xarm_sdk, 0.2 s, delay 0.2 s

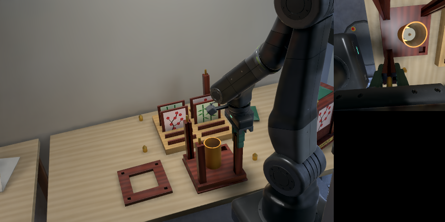R 299 34 166, 0 0 -100, 100 -5 0, 24. Camera -479 452 899, 80 -20 -56, -31 -95 -10
arm.set_servo_cartesian([298.6, 34.1, 166.1, -179.9, 0.0, 86.9])
arm.set_gripper_position(183)

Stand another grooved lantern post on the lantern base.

arm.set_servo_cartesian([298.6, 33.7, 166.8, -179.8, 0.1, 86.9])
arm.set_gripper_position(291)
